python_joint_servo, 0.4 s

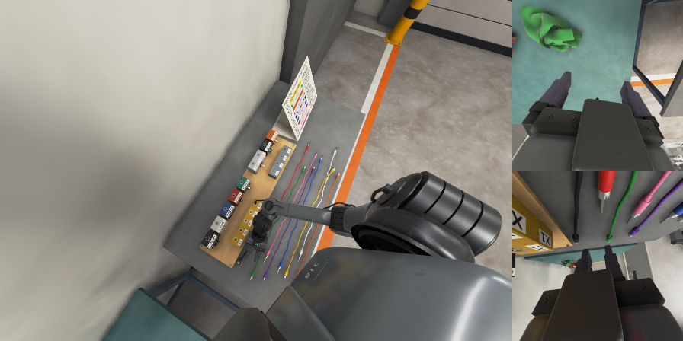R joints -8 10 -30 77 -68 -32 151, 156 33 65, -32 65 -68, -90 -44 0, 28. L joints -2 3 67 102 13 -104 -79, 166 627 223, 0 0 -100, 0 -100 0, 94. Torso joints 727. Base. Head -45 68. Camera 200 -40 975, 26 -26 -93, -71 -71 0
right.servo_j([-0.134, 0.181, -0.519, 1.341, -1.191, -0.562, 2.629])
right.gripper.move(0.028)
left.servo_j([-0.037, 0.055, 1.167, 1.781, 0.226, -1.823, -1.386])
left.gripper.move(0.094)
torso.move(0.727)
base.move(0.000, 0.000, 0.000)
head.move(-0.786, 1.194)

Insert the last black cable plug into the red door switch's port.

right.servo_j([-0.187, 0.129, -0.500, 1.327, -1.020, -0.549, 2.604])
right.gripper.move(0.021)
